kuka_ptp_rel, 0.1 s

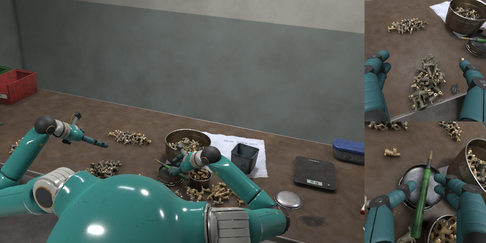R joints 80 41 -38 111 -124 63 -103, 558 61 74, 39 69 -61, 92 -23 32, 30, tips 0 -24 146, 12 23 146, -12 23 147. L joints 23 59 46 133 -106 83 -81, 480 381 167, 78 -26 -57, -31 -95 0, 123, tips 0 70 145, 12 -69 147, -12 -70 147. Torso joints 325. Camera -608 -318 896, 85 26 -45, 32 -95 5

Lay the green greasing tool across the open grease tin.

R: PTP_REL {A1 0.64, A2 1.82, A3 1.51, A4 2.06, A5 2.02, A6 1.51, A7 0.88}
R: GRIP(29.5)
L: GRIP(122.5)
